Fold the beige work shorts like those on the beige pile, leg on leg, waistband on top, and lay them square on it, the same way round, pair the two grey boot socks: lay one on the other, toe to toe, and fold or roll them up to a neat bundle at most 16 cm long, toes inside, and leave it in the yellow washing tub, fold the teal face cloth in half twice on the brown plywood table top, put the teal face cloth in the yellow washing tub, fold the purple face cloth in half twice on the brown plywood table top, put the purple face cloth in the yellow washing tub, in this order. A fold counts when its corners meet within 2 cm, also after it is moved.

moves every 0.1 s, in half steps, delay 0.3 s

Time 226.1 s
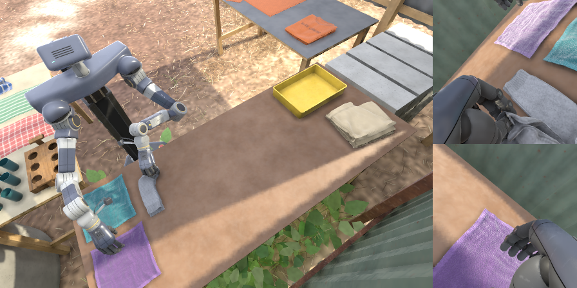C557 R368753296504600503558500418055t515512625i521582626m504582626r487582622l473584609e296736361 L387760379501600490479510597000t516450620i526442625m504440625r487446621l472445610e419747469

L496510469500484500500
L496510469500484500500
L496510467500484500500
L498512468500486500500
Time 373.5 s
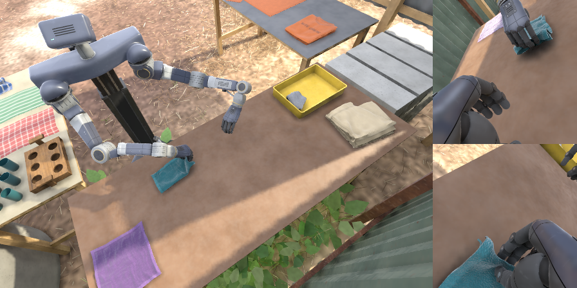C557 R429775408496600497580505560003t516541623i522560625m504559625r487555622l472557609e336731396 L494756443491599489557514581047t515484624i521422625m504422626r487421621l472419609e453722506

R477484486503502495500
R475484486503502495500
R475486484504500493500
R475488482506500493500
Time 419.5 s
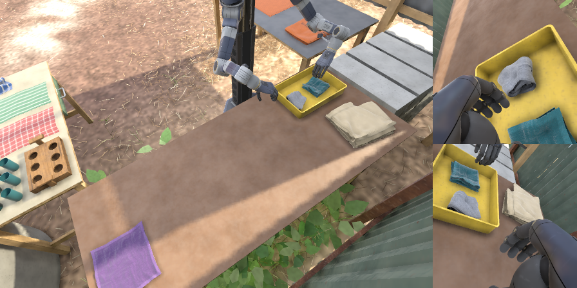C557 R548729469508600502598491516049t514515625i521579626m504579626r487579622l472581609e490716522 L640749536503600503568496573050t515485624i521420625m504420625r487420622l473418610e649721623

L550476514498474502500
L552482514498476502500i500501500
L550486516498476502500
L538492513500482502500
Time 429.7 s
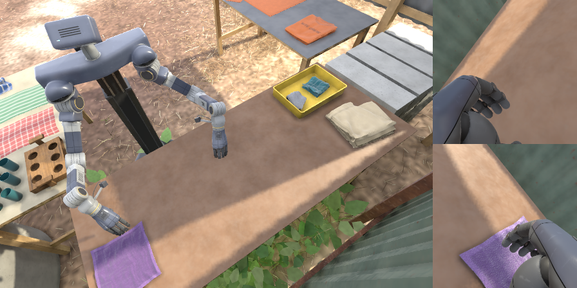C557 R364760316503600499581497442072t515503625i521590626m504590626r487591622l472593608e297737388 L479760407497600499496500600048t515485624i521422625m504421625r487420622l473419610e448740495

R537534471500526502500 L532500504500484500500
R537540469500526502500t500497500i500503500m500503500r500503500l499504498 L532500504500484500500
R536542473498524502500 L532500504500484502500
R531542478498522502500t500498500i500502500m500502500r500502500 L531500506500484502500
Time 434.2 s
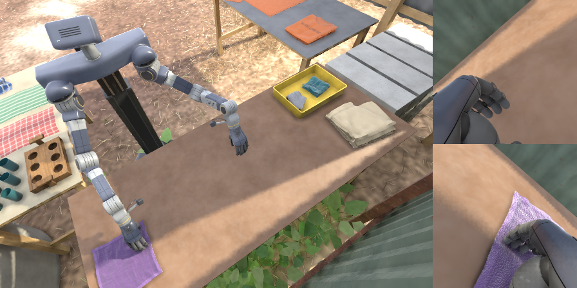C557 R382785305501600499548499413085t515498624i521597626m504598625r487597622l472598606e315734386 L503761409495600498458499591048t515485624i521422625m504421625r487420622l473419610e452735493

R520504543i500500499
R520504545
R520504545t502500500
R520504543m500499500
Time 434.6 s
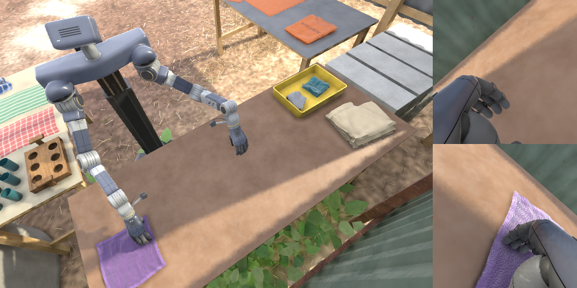C557 R385785313500600499548499413085t514497624i521597626m504597625r487597622l472598606e314738389 L503761409495600498458499591048t515485624i521422625m504421625r487420622l473419610e452735493

R520504543i500500501
R520504545
R518504542
R518504542t502500500
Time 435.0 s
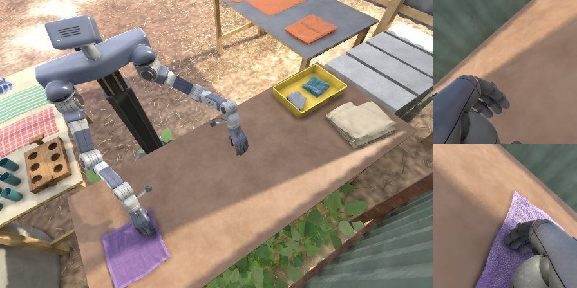C557 R390785321500600499549499413085t514497624i521597625m504597625r487597622l472598606e314741393 L503761409495600498458499591048t515485624i521422625m504421625r487420622l473419610e452735493

R520504545m500499501
R520504545t503499500
R520504543i500499500
R520504543
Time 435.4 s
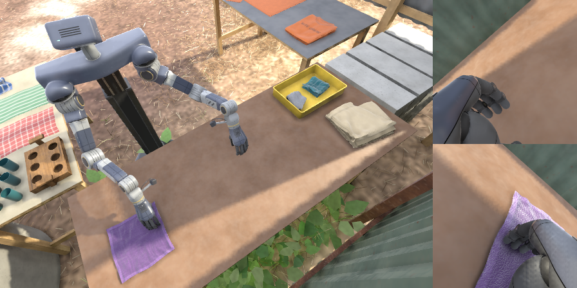C557 R395785331500600499548499413085t515497624i521597626m504597625r487597622l472598606e315744397 L503761409495600498458499591048t515485624i521422625m504421625r487420622l473419610e452735493

R520504545
R520504545t501500500
R518504544
R518504542
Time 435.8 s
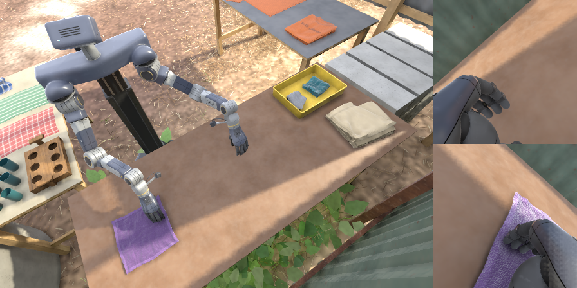C557 R399785340500600499549499413085t516496624i521597626m504597625r487597622l472598606e317746399 L503761409495600498458499591048t515485624i521422625m504421625r487420622l473419610e452735493

R520504543
R520504543t500500501
R520504545t499500500
R518504544m501499500
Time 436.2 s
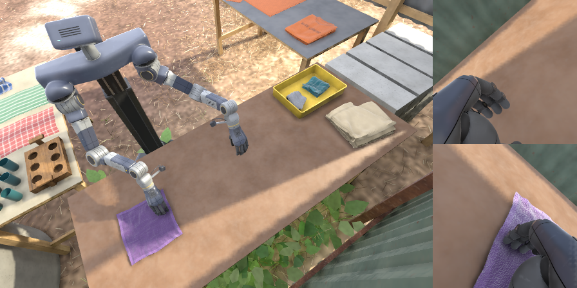C557 R404785348500600499548499413085t516497624i521597626m504597626r487597622l472598606e318747402 L503761409495600498458499591048t515485624i521422625m504421625r487420622l473419610e452735493

R518504544t500502500i500499500r500495500l500496502
R520504545t501507501i500496501m500498500
R520504543t501509501i500495501m500497500r500495500l500496502
R520504543t501505501i500497500
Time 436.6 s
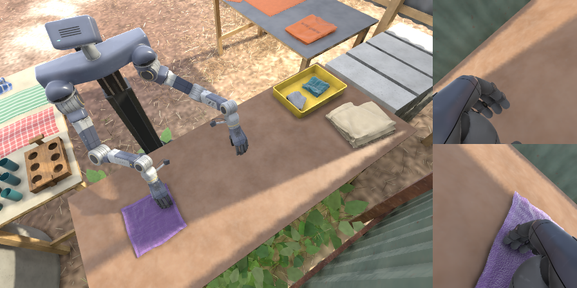C557 R408785357500600499548499413084t514497624i521596626m504597625r487596622l472597606e320748404 L503761409495600498458499591048t515485624i521422625m504421625r487420622l473419610e452735493

R518504542t502501500
R518504544t502498500r500498500l500498501
R520504545
R520504543t502498500
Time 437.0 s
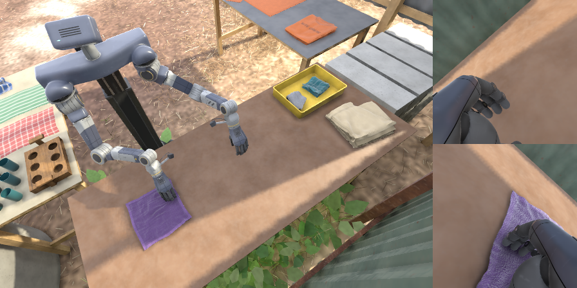C557 R412785364500600499549499413074t513504625i521592626m504594625r487591622l472593608e323748405 L503761409495600498458499591048t515485624i521422625m504421625r487420622l473419610e452735493

R518504542t502498500
R518504542t502498500i500501500
R518504544
R520502545t502498500
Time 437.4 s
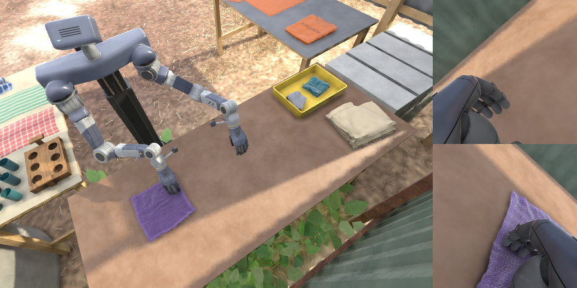C557 R417785373500600499549499413076t513502625i521593626m504594625r487589622l472591609e326748407 L503761409495600498458499591048t515485624i521422625m504421625r487420622l473419610e452735493

R520504543
R518504542
R518502542
R520502543
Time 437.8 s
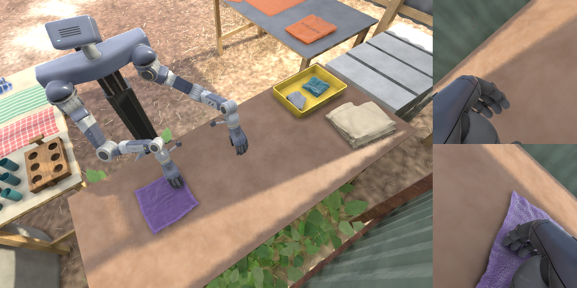C557 R421785382500600499549499413079t513500625i521594626m504594625r487589622l472591609e329748409 L503761409495600498458499591048t515485624i521422625m504421625r487420622l473419610e452735493

R520504543
R518504542
R518502542
R516502540
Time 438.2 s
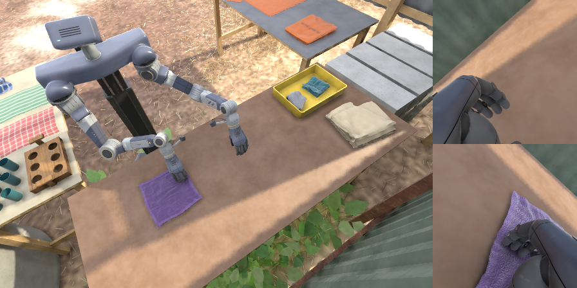C557 R425785390500600499549499413079t513500625i521594626m504594625r487589622l472591609e333747411 L503761409495600498458499591048t515485624i521422625m504421625r487420622l473419610e452735493

R514502533
R511502529
R508504522
R504502513
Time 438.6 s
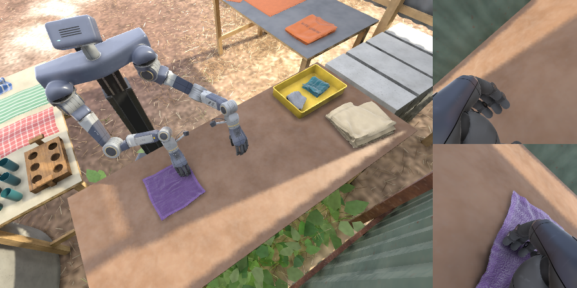C557 R429785398500600499549499413080t513500625i521594626m504594625r487589622l472591609e338746413 L503761409495600498458499591048t515485624i521422625m504421625r487420622l473419610e452735493

R500502508
hold
R499502504
hold
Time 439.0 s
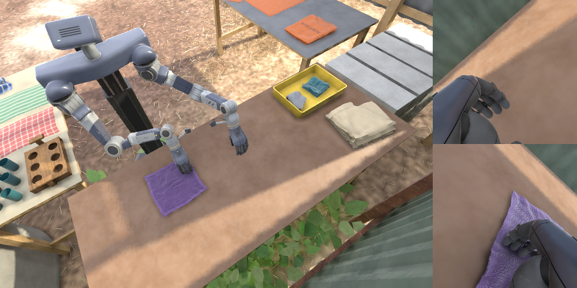C557 R431785402500600499548499413080t513500625i521594626m504594625r487589622l472591609e340745414 L503761409495600498458499591048t515485624i521422625m504421625r487420622l473419610e452735493

hold
R497500504
R497496504t502499500i500501500m500501500r500503500l500503499
R498492502t502498500i500502500r500506500l500505498
R500484502m500501500r500506500l500506498 L496498499
R498476500 L494498499
R498474500 L492498498
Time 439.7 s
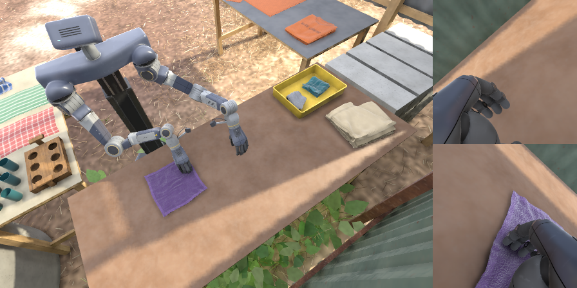C557 R431785402500600499549499413080t514500625i521594626m504595625r487590622l472591609e340745414 L503761409495600498458499591048t515485624i521422625m504421625r487420622l473419610e452735493

R498474500 L492498498
R496476499t500502500i500497500m500498500r500498500l500499501 L493498496
R490478488i500499500m500499500l501498501 L491498496
R485480473500498500500t500507501i500497500m500497500r500496500l501496502 L487498493500498498500
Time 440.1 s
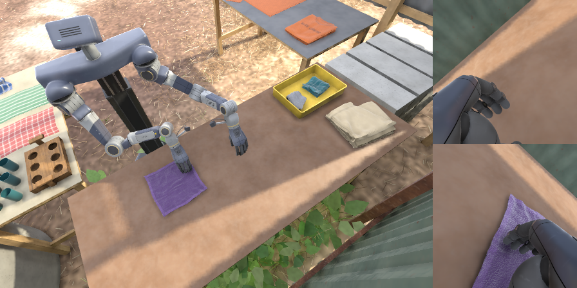C557 R431780402500600499549499413083t515498625i521596626m504595625r487596622l472597606e341744414 L502761409495600498458500591048t515485624i521422625m504421625r487420622l473419610e452735493

R475482452t500502500i500497500m500497500 L478500485
R466482434500496500500t500501499i500496500m500495500r500496500l500497501 L469500473500498498500
R461484421i500496500 L457504461500496498500
R458486414500498500500t500502499i500496500m500495500r500496500l500497501 L447508449e494504478
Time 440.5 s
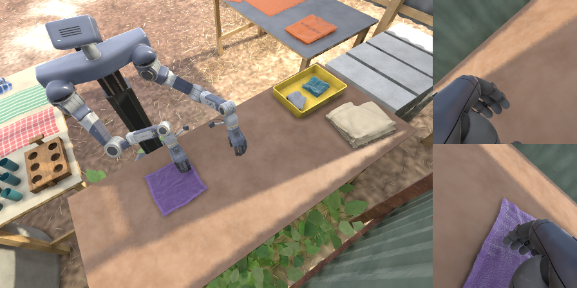C557 R430776399500600499549499413078t515501625i521594626m504594625r487593622l473595607e340744412 L501761408495600498458500591048t515485624i521422625m504421625r487420622l473419610e451736492

R459488410500498498500t500505500i500497500m500497500 L440510441500498498500
R461490411500496500500t500503500i501500500m500499500r500496500l500496501 L435510436500496498500
R464492417t500509500i500497500m500498500e475492473 L430512433500496498500
R470494425500498500500t500505500i500496500m500496500r500497500l500497500 L430512433
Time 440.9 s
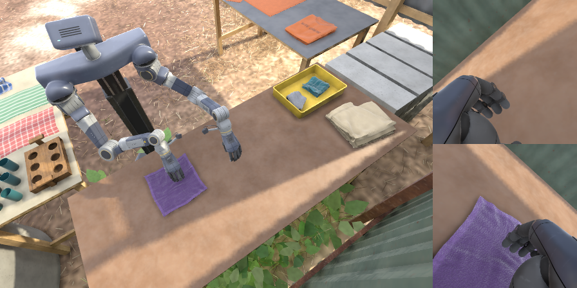C557 R422773383500600500551500414071t515502624i521589626m504588625r487589622l473591608e333746408 L492762399496600498456500590048t515485624i521422625m504421625r487420622l473419610e450737489

R475496432l500498500 L431514435500498498500
R480500439500498500500t500504500i500499500m500498500r500497500l500498500 L435514440500496498500
R483502442t500510500i500496500m500498500 L439514447
R485502444500498498500t500501500i500500499m500499500r500497500l500498500 L446514456500498498500e493494466
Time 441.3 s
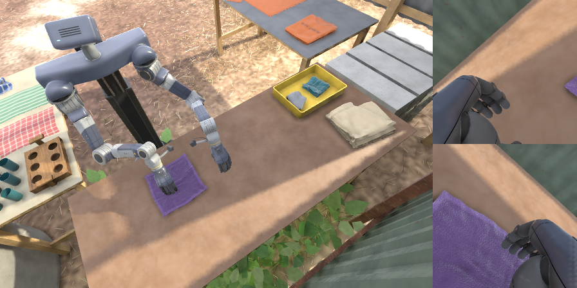C557 R415771362500600500553500415059t516510624i521584626m504584625r487585622l473586609e327744401 L476766383497600499454500589048t515485624i521422625m504421625r487420622l473419610e447738478

R485504444t500504500i500497500m500497500l500498500 L453514462500498498500
R488506447498498500500t499498500i500497500m500497500r500498500l500498500 L456514467500498498500
R491508451498498500500t500504500i500497500m500499500 L459516469500498498500
R492508458t500499500i500498500m500498500r500498500l500498500 L462516474498498498500
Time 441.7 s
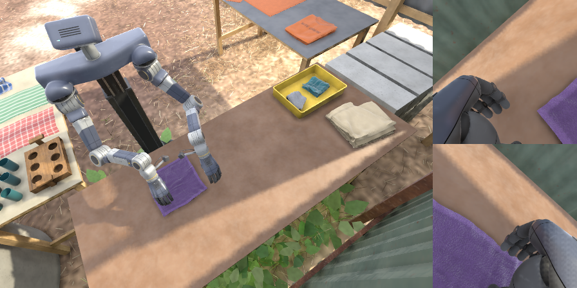C557 R412772351500600500554500416051t516516624i521582625m504582625r487582622l473584609e326743399 L465769373499600500452500588048t515485624i521422625m504421625r487420622l473419610e445738472

R495506464t500499500r500499500l500499500 L471512480
R495506474500498500500 L478508487500498500500
R497504483 L485506493
R498502491 L491504496
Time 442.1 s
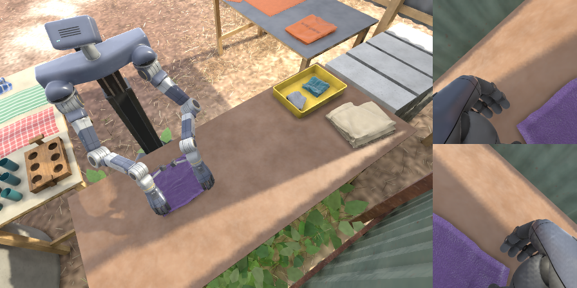C557 R410774338500600500555500417048t515517624i521579625m504580625r487579622l473581609e326739395 L456773365500600500450500587048t515485624i521422625m504421625r487420622l473419610e441738465

hold
hold
L498498502
hold
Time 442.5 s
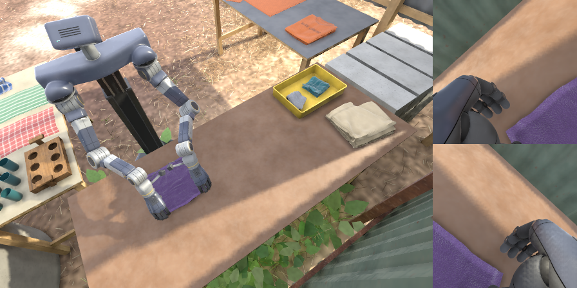C557 R409775335500600500556500417048t515515624i521579625m504579625r487579622l473581609e326738394 L453774363500600500450500586048t515485624i521422625m504421625r487420622l473419610e440737464

hold
hold
R496500499
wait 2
R498498502
hold
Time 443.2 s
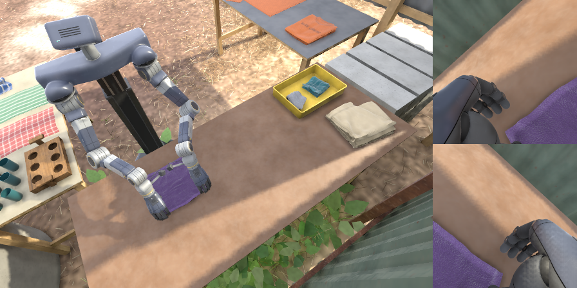C557 R409775335500600500556500417048t515515624i521579625m504579625r487579622l473581609e326738394 L453774363500600500450500586048t515485624i521422625m504421625r487420622l473419610e440737464

hold
R498502502 L500502502
R498506502 L500506502
R498510502 L500512502
R499514504 L498516502
R499516504 L497518504
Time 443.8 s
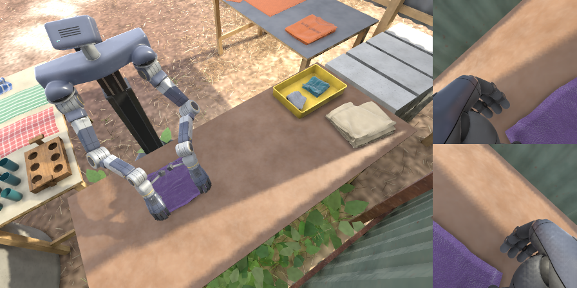C557 R409776335500600500556500417048t515515624i521579625m504579625r487579622l473581609e326739394 L453775363500600500450500586048t515485624i521422625m504421625r487420622l473419610e440738464

R500516502 L499518504500498498500
R500516502500502500500 L502518502
R500518502 L500518502
R500518502 L498518502
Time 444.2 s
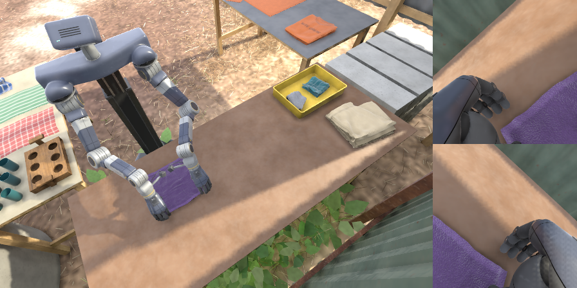C557 R409779335500600500556500417048t515515624i521579625m504579625r487579622l473581609e326740395 L453779364500600500449500586048t515485624i521422625m504421625r487420622l473419610e439739465

R497516504 L498518502
R497512504502500502500 L498512502
R498508502 L499508504
hold
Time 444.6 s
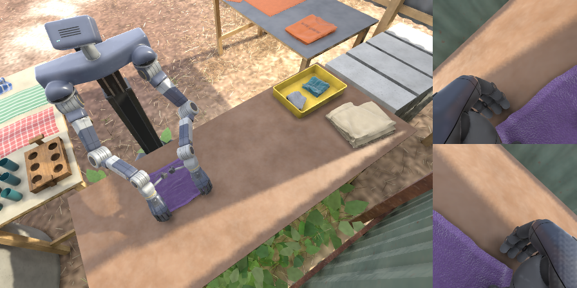C557 R409783335500600500555500417048t515515624i521579625m504579625r487579622l473581609e326740396 L453783364501600500449500586048t515485624i521422625m504421625r487420622l473419610e438740465

L500500502
hold
hold
hold
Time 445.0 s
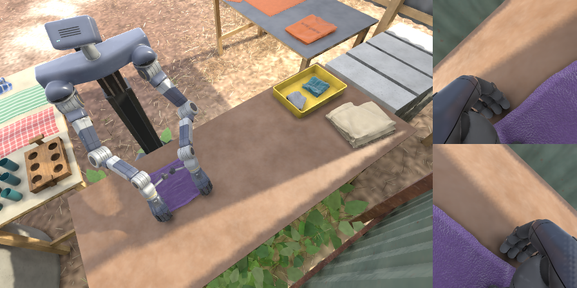C557 R409785335499600501555501417048t515515624i521579625m504579625r487579622l473581609e326740396 L454785364501600500449500586048t515485624i521422625m504421625r487420622l473419610e438740465

R500500502 L500502502
R500502502 L500506502
R498502502 L498508502
R498502502 L498508502
hold
R500504500t500499500 L500508502
hold
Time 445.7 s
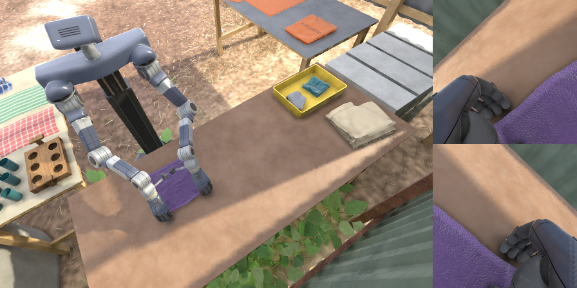C557 R409785335499600501555501417048t515516624i521579625m504579625r487579622l473581609e327740396 L453785364501600500449500586049t515485624i521422625m504421625r487420622l473419610e438740465

R498506502
L500508502500500500500t500499501
hold
hold
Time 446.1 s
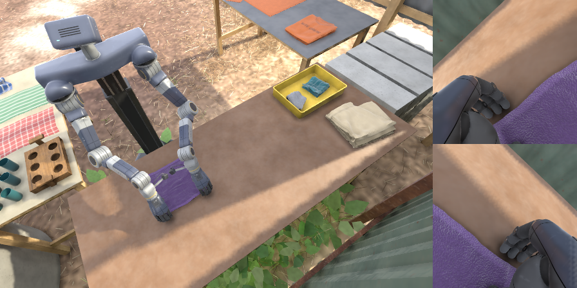C557 R409785335499600501555501417049t515515624i521578625m504578625r487579622l473581609e327740396 L453785364501600500449500586049t515485624i521422625m504421625r487420622l473419610e438740465

L499508504
Lt501499500
hold
Ri501500500
hold
Rt500502500i500499500m500499500r500494500l500494500 Lt500497500i500501500m500501500r500506500l500506500
R497506505t500508500i500496500m500498500 L497508505t500492499i500504500m500502500
R494506507t501513498i499494499m500497499r500495500 L496508507t500499500i500501500m500501500
R494506507t501516498i500492499m500496499r500497500l500498500 L496506507t501494499i500503499m500502499r500503499l500503500
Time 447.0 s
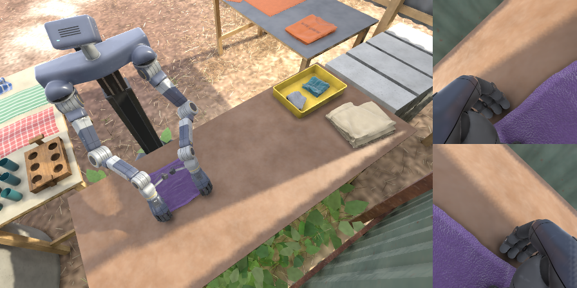C557 R409785335499600501555501417048t515515624i521578625m504578625r487579622l473581609e327740396 L454785364500600501449500586048t515485625i521422625m504421625r487421622l473419610e438740465

R495506505t501511498i500494499m500496499r500497500l500497500 L496506507t500498500i500503500m500504500r500501500l500501500
R495504505t501511498i500493499m500495500r500496500l500496500 L496506507t500498500i500502500m500501500r500502500l500502500
R494504507m500495500r500496500l500496500 L496506507t501492499i500504500m500502500r500502500
R494504507t500507499i500494500m500495500r500496500l500496500 L494508509t501486498i500507499m500504499r500503500l500503500
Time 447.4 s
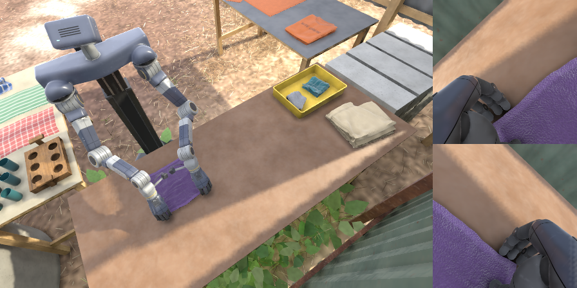C557 R409785336499600501555501417031t515527623i521572625m504575624r487572622l473575609e326741396 L453785365500600501449500586042t515481624i521425625m504423625r487427622l473426610e437741466

R494504507t500505499i500495500m500496500r500496500l500496500 L494508509t501485497i500508499
R494506507500500500500t500505500i500495500m500496500r500496500l500496500 L496508507t501487498i500506499m500505499r500503500l500503500
R494506507t500504499i500495499m500496499r500496500l500496500 L496506507t501492498i500505499m500504499r500504500l500504500
R494506507t500503499m500496499r500496500l500496500 L496508509t500495499i500506499m500504500r500504500l500504500
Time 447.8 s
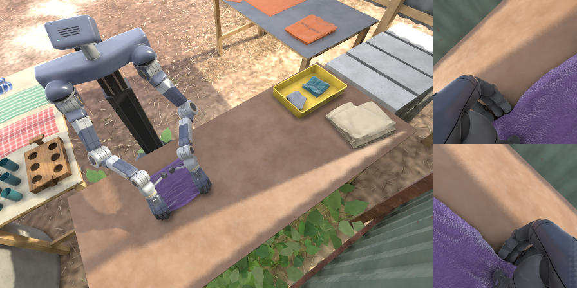C557 R408785337499600501555501417016t516536621i521565624m504569624r487567622l472570609e325742397 L452785366500600500449500586028t515473623i521431625m504428625r487430622l473428610e437742467

R494506509t500503499i500496499m500496500r500496500l500496500 L496508509t500496499m500503500r500504500l500504500
R494506509 L494508509i500504500m500503500
Rt500502500i500497500 Lt500497500i500504500m500503500r500503500l500503500
R495506503t500500501r500499500l500499500 L496508507
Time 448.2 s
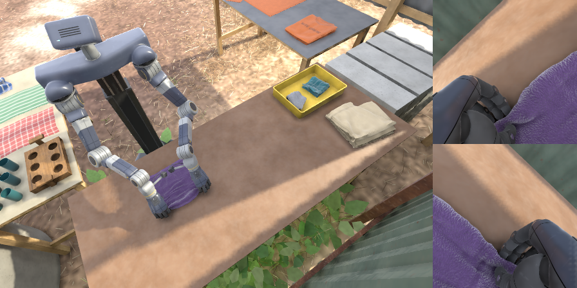C557 R408786338500600501555501417007t516540621i521561623m504564624r487563622l472565609e324742398 L452786366501600500449501586014t516463621i521436624m504432624r487434622l473432610e437743468

R495506503t500499501i500499500r500499500l500498500 Lt500497500i500505499m500503500r500503500l500503500
Rt500497502i500500501r500498500l500498500 Lr500503500
Rt499495502m500500501r500498500l500498500 Lt500499500m500502500l500502500
Rt499494502i500501501 Lt500502501i500502500r500502500l500502500
